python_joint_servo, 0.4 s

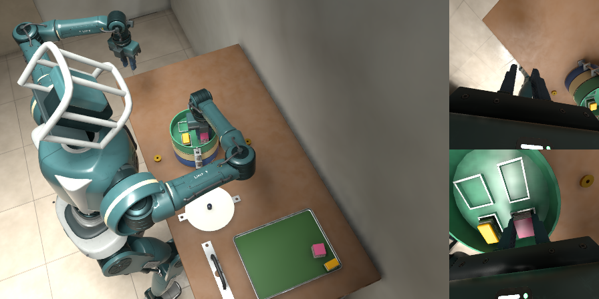R joints 88 13 -99 92 -92 80 19, 427 12 130, 0 1 -100, 87 -49 0, 29. L joints 123 84 -119 116 -85 92 -125, 364 398 227, 0 -1 -100, 41 -91 1, 28. Torso joints 409. Base. Camera -53 -742 1435, 32 42 -85, 78 -62 -1
right.servo_j([1.531, 0.221, -1.730, 1.612, -1.614, 1.399, 0.340])
right.gripper.move(0.029)
left.servo_j([2.148, 1.468, -2.080, 2.017, -1.486, 1.603, -2.186])
left.gripper.move(0.028)
torso.move(0.409)
base.move(0.000, 0.000, 0.000)

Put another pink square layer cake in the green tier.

right.servo_j([1.530, 0.220, -1.731, 1.611, -1.615, 1.397, 0.339])
right.gripper.move(0.048)
